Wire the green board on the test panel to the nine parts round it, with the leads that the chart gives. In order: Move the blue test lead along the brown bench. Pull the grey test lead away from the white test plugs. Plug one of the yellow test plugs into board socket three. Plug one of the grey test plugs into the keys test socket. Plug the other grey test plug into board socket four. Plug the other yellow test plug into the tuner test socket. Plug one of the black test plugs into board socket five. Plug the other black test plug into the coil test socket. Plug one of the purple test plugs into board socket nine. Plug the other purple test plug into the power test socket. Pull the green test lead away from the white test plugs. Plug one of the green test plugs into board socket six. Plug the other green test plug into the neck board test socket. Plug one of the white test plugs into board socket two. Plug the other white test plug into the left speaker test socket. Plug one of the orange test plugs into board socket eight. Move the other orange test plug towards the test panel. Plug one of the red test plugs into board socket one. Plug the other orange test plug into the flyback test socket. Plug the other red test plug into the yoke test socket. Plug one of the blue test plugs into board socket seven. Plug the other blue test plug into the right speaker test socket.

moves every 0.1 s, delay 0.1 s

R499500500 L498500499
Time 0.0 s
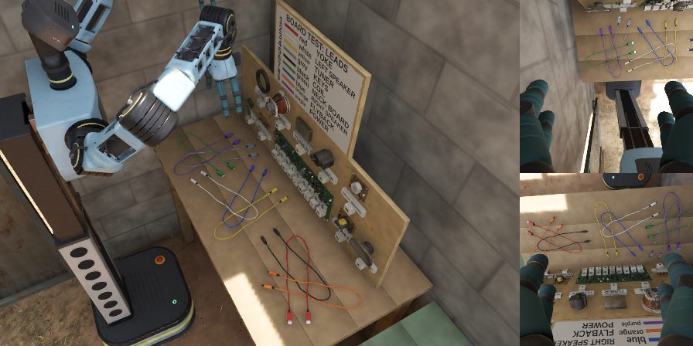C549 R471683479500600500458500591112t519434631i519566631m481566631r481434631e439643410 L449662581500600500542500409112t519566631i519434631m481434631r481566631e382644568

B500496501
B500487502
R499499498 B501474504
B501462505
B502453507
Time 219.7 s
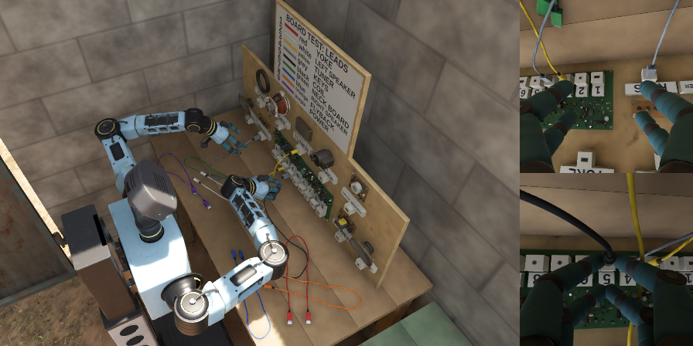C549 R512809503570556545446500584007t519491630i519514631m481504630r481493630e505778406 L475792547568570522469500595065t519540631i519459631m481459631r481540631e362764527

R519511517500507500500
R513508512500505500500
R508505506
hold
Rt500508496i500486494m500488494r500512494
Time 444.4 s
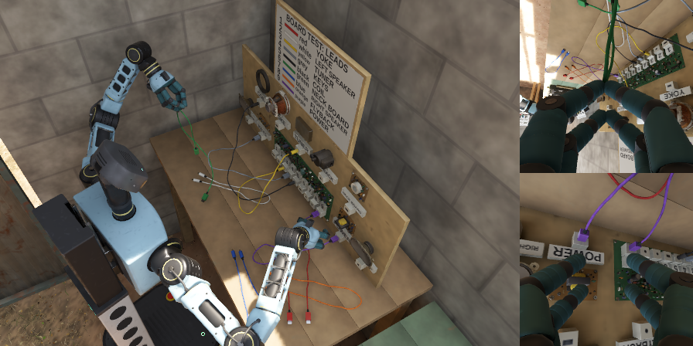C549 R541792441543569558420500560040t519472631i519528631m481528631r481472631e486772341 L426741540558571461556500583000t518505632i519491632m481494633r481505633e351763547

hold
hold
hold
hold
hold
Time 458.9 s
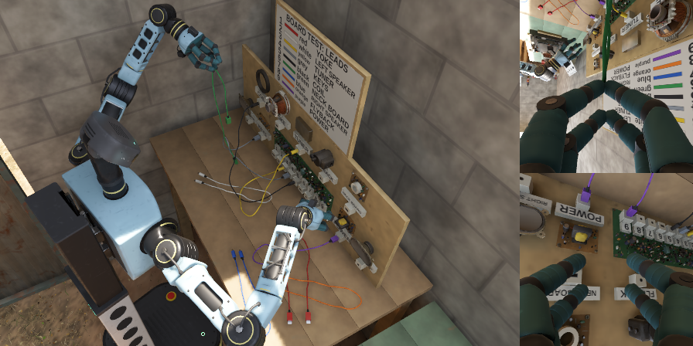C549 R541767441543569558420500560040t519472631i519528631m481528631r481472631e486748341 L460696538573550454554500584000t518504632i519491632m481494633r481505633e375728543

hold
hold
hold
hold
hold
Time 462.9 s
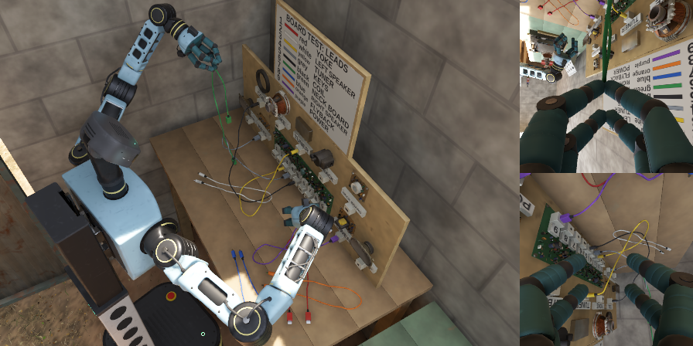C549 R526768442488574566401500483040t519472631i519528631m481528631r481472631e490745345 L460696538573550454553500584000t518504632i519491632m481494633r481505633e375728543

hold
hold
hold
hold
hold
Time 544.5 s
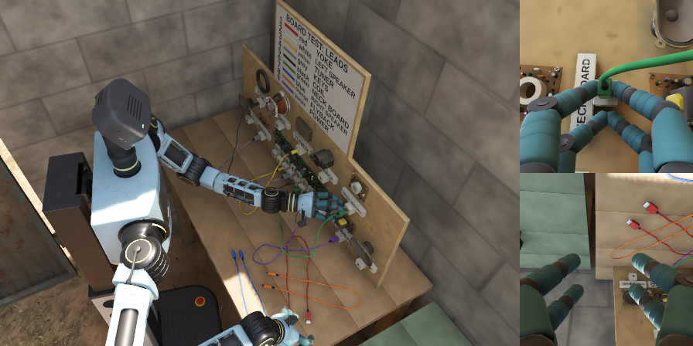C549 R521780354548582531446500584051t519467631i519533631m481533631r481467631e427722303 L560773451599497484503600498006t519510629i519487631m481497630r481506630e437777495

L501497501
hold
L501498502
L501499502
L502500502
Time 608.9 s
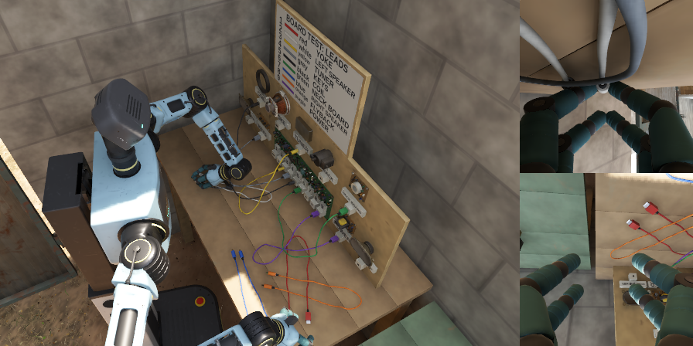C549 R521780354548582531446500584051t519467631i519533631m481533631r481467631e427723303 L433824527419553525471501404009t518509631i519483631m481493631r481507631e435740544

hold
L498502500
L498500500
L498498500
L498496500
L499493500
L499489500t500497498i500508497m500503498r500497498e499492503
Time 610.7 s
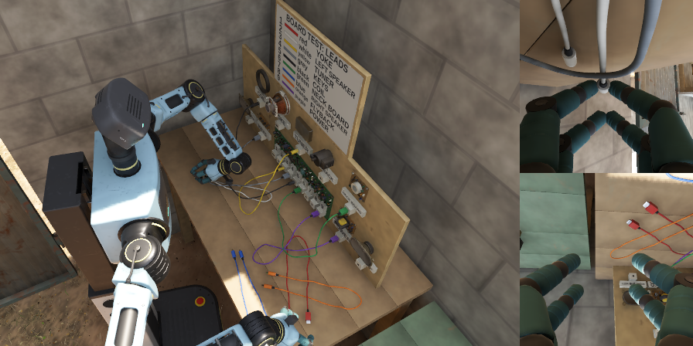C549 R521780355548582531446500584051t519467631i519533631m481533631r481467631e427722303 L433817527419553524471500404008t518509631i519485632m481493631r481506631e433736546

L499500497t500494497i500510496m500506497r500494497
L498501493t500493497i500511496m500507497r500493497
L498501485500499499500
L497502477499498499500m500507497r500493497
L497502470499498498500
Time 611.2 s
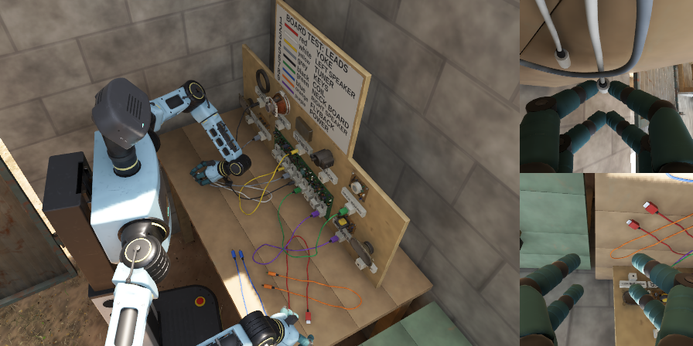C549 R521780355548582531446500584051t519467631i519533631m481533631r481467631e427722303 L433817524419553524472500404008t518509631i519485631m481494630r481506630e433736546

L498502464499499498500
L501501462499502498500
L505500461499506498500
L512498461499512499500
L517496462499517499500
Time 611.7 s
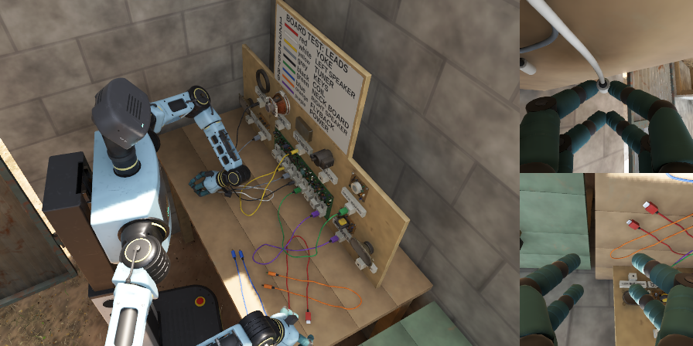C549 R521780355548582531446500584051t519467631i519533631m481533631r481467631e427722303 L433818512420555525471500404008t518509631i519485631m481494630r481506630e438739542

L520495465500520499500e535508468
L519495469500519499500e533505468
L515496477500516500500e527501473
L511497484500511500500e521499479
L506498491499507500500
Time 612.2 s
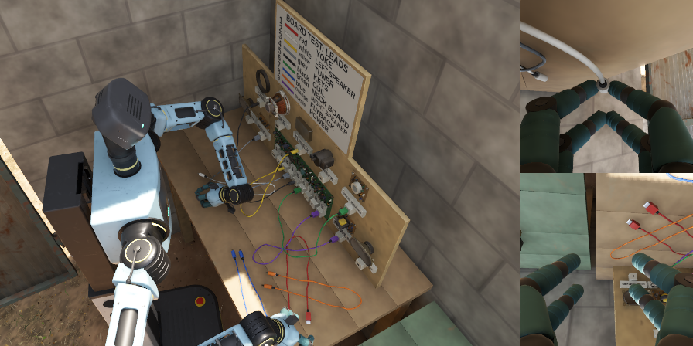C549 R521780354548582531446500584051t519467631i519533631m481533631r481467631e427722303 L441817499429556542449500414008t518509631i519485631m481494630r481506630e450742531

hold
L500500499
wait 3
L499500501
hold
L499500502
hold
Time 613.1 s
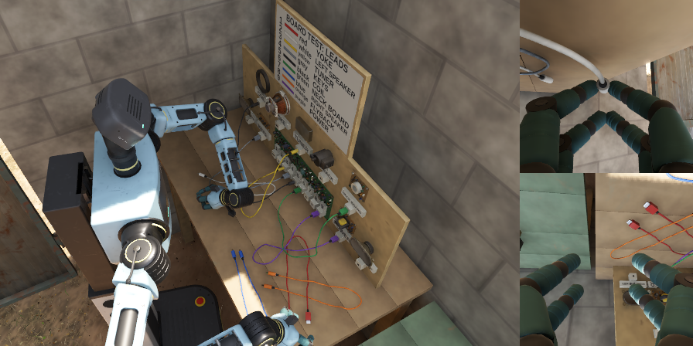C549 R521780354548582531446500584051t519467631i519533631m481533631r481467631e426723303 L442816497431556546444499417008t518509631i519485631m481494630r481506630e453742528

hold
hold
L500498501500501500500
L501497502500503500500
L504495504500507500500
L506494506500512500500
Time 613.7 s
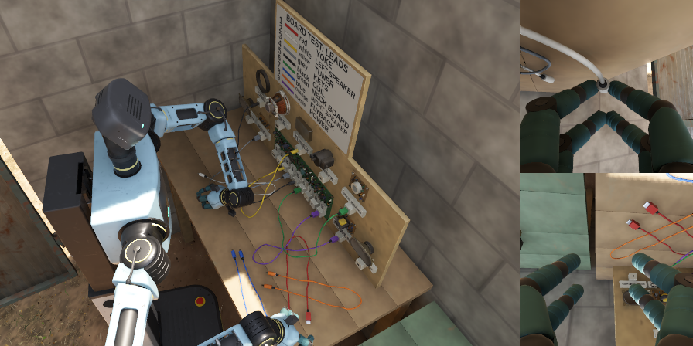C549 R521780354548582531446500584051t519467631i519533631m481533631r481467631e426723303 L443816497432556547443499418008t518509631i519485631m481494630r481506630e453742528

L509494508500517500500
L511495510500521500500
L513495511501523500500
L514495511500525499500
L514496512500526500500
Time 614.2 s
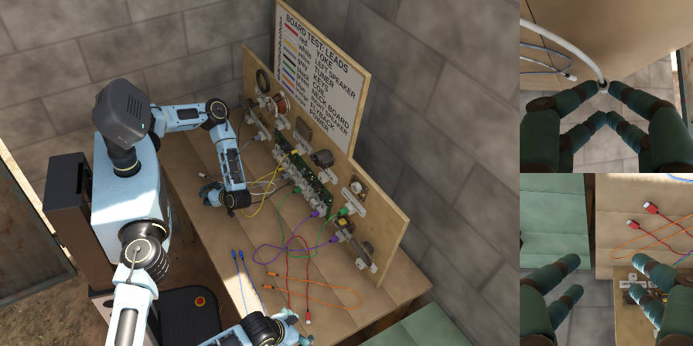C549 R521780354548582531446500584051t519467631i519533631m481533631r481467631e426723303 L447814501443556561427499432008t518509631i519485631m481494630r481506630e455740526

L515496512500526500500
L515496512500526500500e509488493
L515495512500526499500
L514495512500526499500
L514496512500526500500
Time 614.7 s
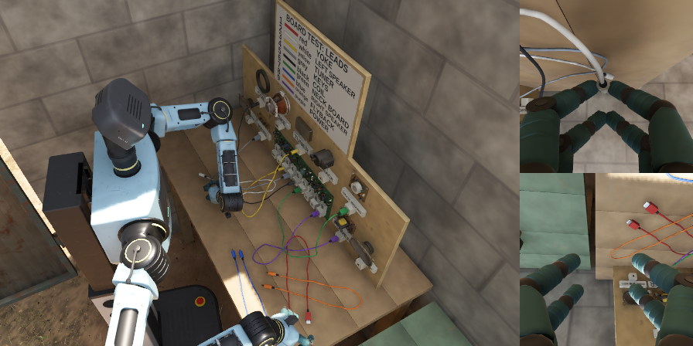C549 R521780354548582531446500584051t519467631i519533631m481533631r481467631e427722303 L453812505468556576408499461008t518509631i519485631m481494630r481506630e459736524

L514496512500525500500
L514496513500525500500
L514496512500525500500
L514495512500526500500
L514495512500526500500
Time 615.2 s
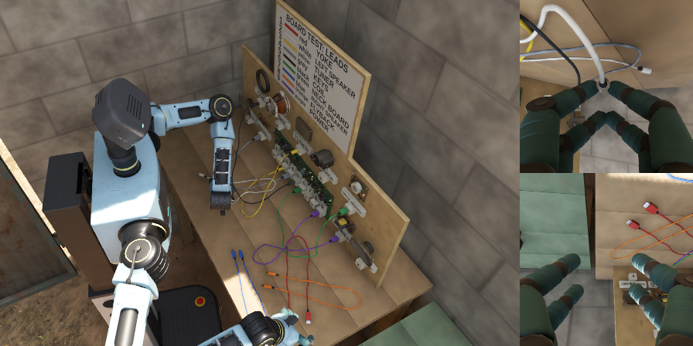C549 R521780354548582531446500584051t519467631i519533631m481533631r481467631e427722303 L460811510495556583400500495008t518509631i519485631m481494630r481506630e460731524

L514495512500526500500e503480501
L514496513500526500500e501481503
L514496513500525500500e496485509
L514496513500525500500e485494521
L514496513500525500500i501511496e475501531
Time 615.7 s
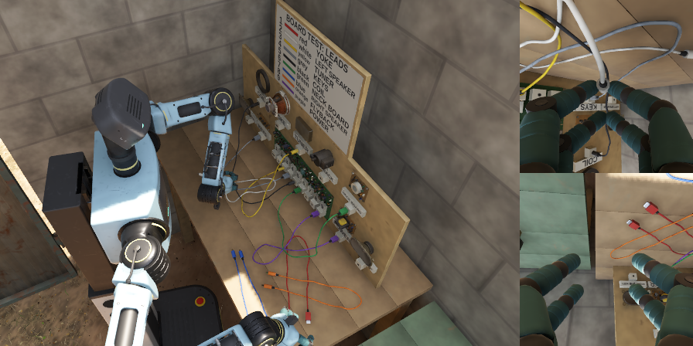C549 R521780354548582531446500584051t519467631i519533631m481533631r481467631e427722303 L467809515524556579404499529008t518509631i519485631m481494630r481506630e460724525

L514496513500526499500t500493497i501513495m500509496r500491496e464505540
L513496513500526499500t500491496i501515494m500511495r500489495e455507544
L514496513500526499500t500490496i501517493m500513494r500487494e448506544
L515496513500525499500t500489495i501519492m500514493r500486493e444504541
L518498515500523499500t500488494i501521490m500516491r500484491e447501533
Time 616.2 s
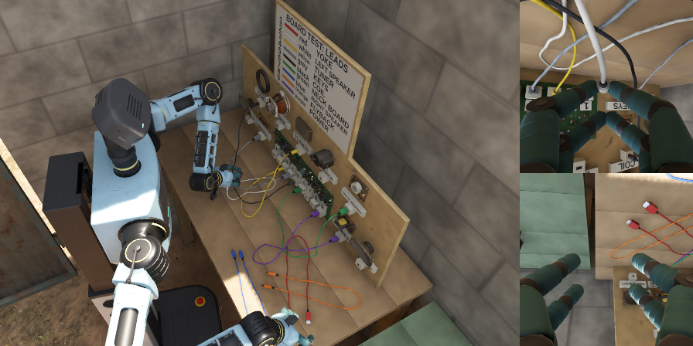C549 R521780355548582531446500584051t519467631i519533631m481533631r481467631e427722303 L473808519549557566420499560007t518508631i519485631m481494630r481505630e447725539

L522500517500521499500t500487494i501521490m500517491r500483491e452498526
L526504519501517499500i501521490e459500520
L531508521500514499500i501521490e466503514
L534511522500512499500e472506510
L536512523500510499500e478508507
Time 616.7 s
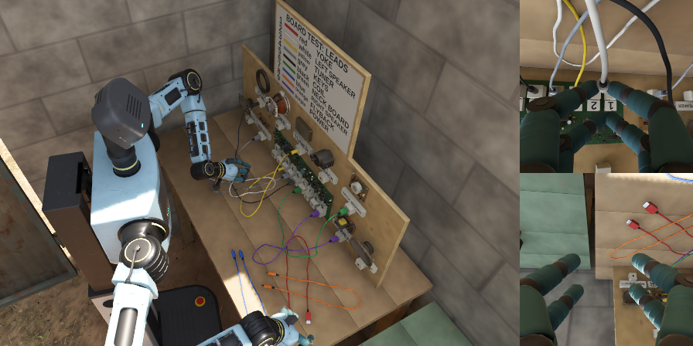C549 R521780355548582531446500584051t519467631i519533631m481533631r481467631e427722303 L483809525565557551438500578006t518508631i519486631m481494630r481505630e430726550

L537512524500509499500e482509505
L536512524500509500500e485511503
L533511522500508500500e490511501
L529510520500507500500e494509500
L523508515499506500500e496506500
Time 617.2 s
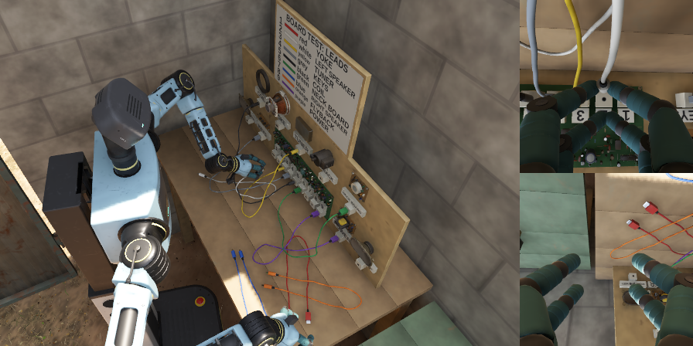C549 R521780355548582531446500584051t519467631i519533631m481533631r481467631e427723303 L497814533571556543449499586006t518508631i519486631m481494630r481505630e423729552

L516506511499504500500e496506500
L509503507e497504500
hold
Lt501491496i500515494m500511495r500489495
Lt501494498i500510496m500506497r500494497
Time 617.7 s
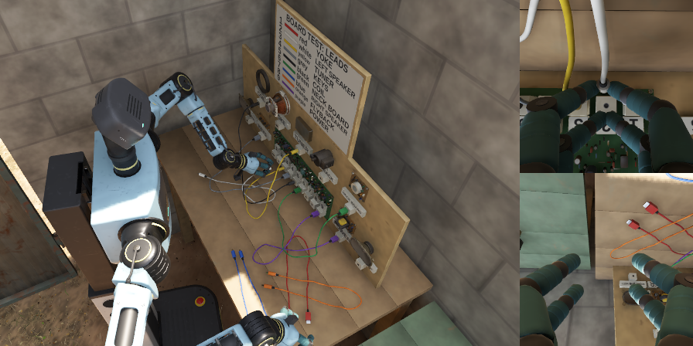C549 R521780355548582531446500584051t519467631i519533631m481533631r481467631e427722303 L504816537573556539453500588006t518508631i519486631m481494630r481505630e422732552

hold
hold
L501497502
L503494503500500499500
L505491505
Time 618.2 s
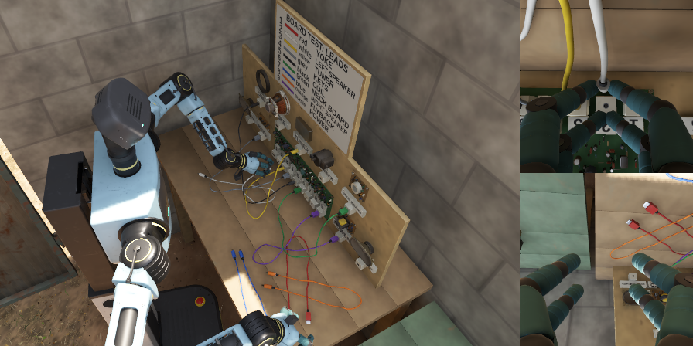C549 R521780355548582531446500584051t519467631i519533631m481533631r481467631e427722303 L504816537573556539453500588007t519509631i519485631m481494630r481506630e422732552

L506489505501500498500
L507489506
L507490506
L507492506
L506495505
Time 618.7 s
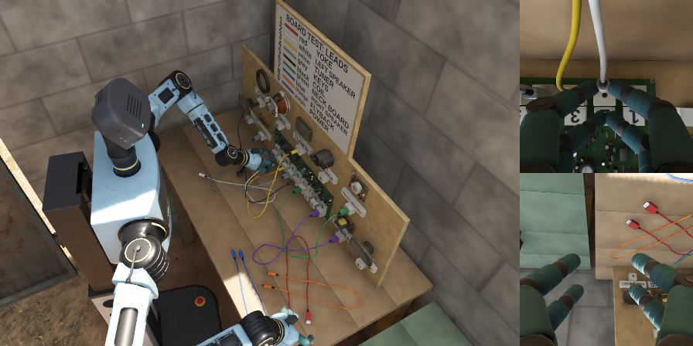C549 R521780355548582531446500584051t519467631i519533631m481533631r481467631e427722303 L507812539574555539453500588007t519509631i519485631m481494630r481506630e421730552

L504497503
hold
hold
hold
hold
hold
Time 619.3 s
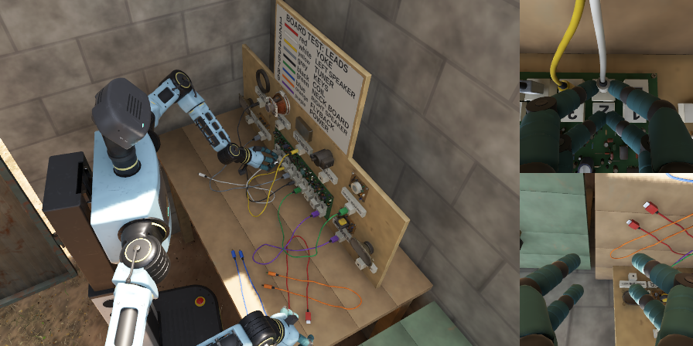C549 R521780355548582531446500584051t519467631i519533631m481533631r481467631e427722303 L509811541574555539453500588007t519509631i519485631m481494630r481506630e421730552

L499499500
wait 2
L500499500
L501499500
L502499501
L503499501
L503499502
L503499502
hold
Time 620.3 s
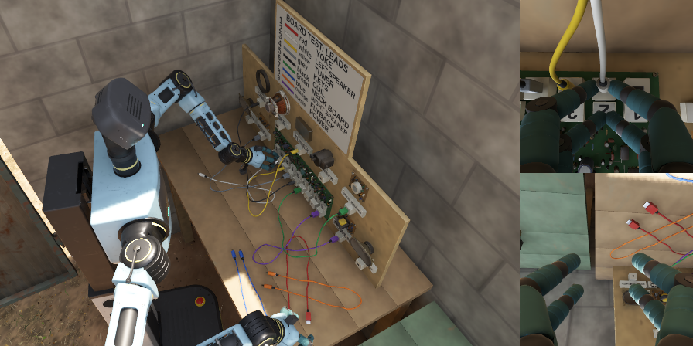C549 R521780355548582531446500584051t519467631i519533631m481533631r481467631e427722303 L510811541574555539453500588007t519509631i519485631m481494630r481506630e422730552

L502499501
Lt500496498i500507498m500509496r500491496
L501500501t500495497i500509496m500512494r500488494
L501500501t500493496i500511495m500514493r500486493
Lt500492496i500512494m500515492r500485492
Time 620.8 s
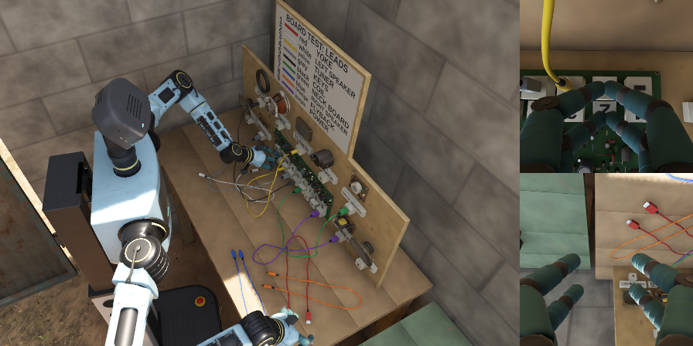C549 R521780355548582531446500584051t519467631i519533631m481533631r481467631e427722303 L511811541574555539453500588000t519504629i519492629m481494630r481506630e422730552

Lt500491496i500514493m500517491r500483491
Lt500493496i500512494m500515492r500485492
Lt499500500i500502499m500505498r500495498
Lt500502501i500499501m500502499r500499499
Lm500501499
Li500499500
Lt500499499i500502499m500504498r500496498
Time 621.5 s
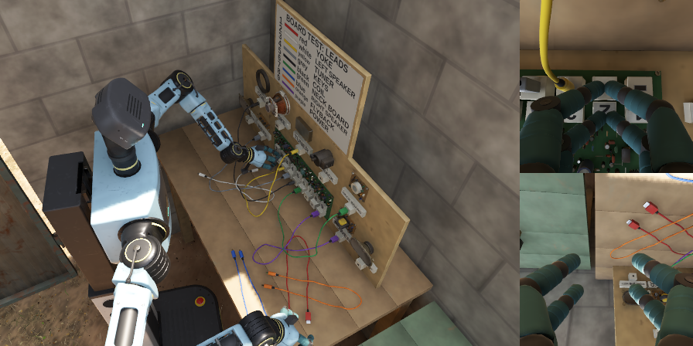C549 R521780355548582531446500584051t519467631i519533631m481533631r481467631e427722303 L511811541574555539453500588000t519505630i519491630m481493630r481506630e423730552

Lt500501500i500500499m500501499r500499499
Lt500507501i500496501m500494501r500506501
Lt500512501i500492501m500489501r500512501
Li500492502m500489501
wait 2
Lm500499500
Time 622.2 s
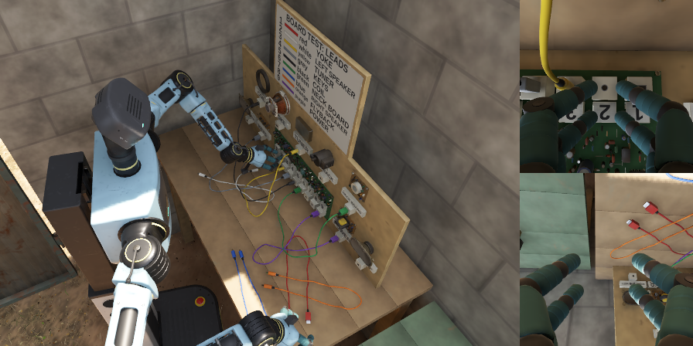C549 R521780355548582531446500584051t519467631i519533631m481533631r481467631e427722303 L511811541574555539453500588018t519517631i519483631m481482631r481518631e423730552

hold
Lm500501500r500499500
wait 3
L498501499
L497502498
L496503497
L496504496
hold
hold
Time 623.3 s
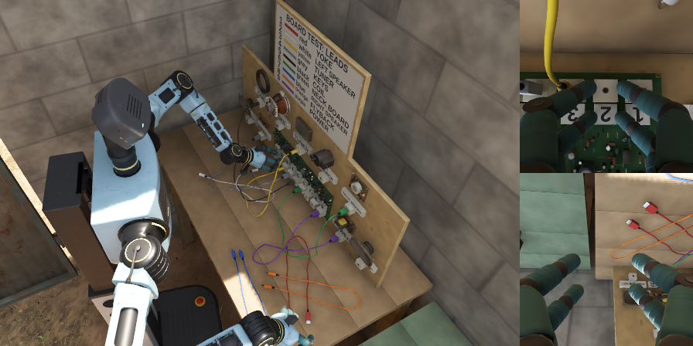C549 R521780355548582531446500584051t519467631i519533631m481533631r481467631e427722303 L511812541574555539453500589019t519517631i519483631m481482631r481517631e423730552

hold
L498500500
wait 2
L496494498499500501500t500505500i500495500m500495500r500505500
L492487496499500503500t500513500i500487500m500488500r500513500
L484475493497500506500m500488500
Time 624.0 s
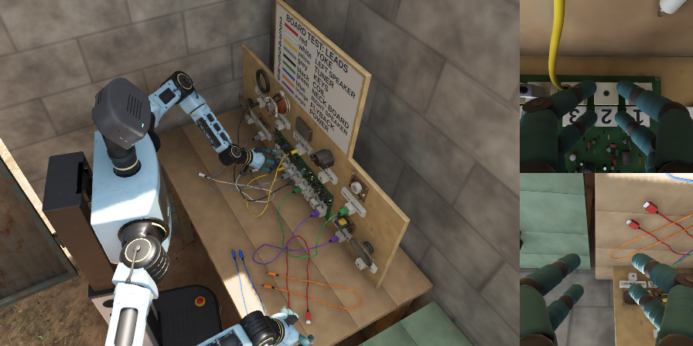C549 R521780355548582531446500584051t519467631i519533631m481533631r481467631e427722303 L510812540574555539453500589020t519518631i519482631m481482631r481518631e423731552

L477463488495500509500
L470451485493500512500
L465444481492500514500
L464447480491500516500
L465457480491500517500
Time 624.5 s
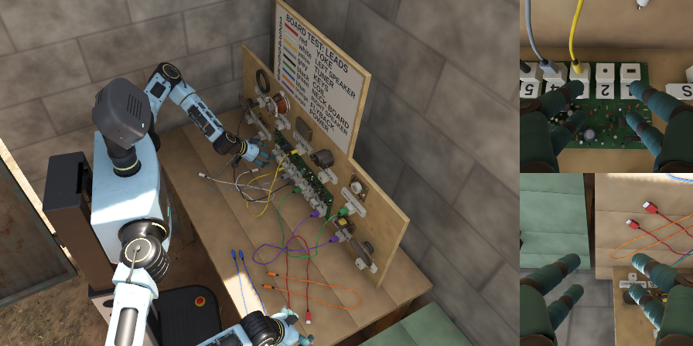C549 R521780355548582531446500584051t519467631i519533631m481533631r481467631e427722303 L501798536566566536453500588044t519530631i519470631m481470631r481530631e411723555

L469478482490501519500
L473498484489501521500
L478515487489501521500
L482525490489500520500
L487525493491500516500
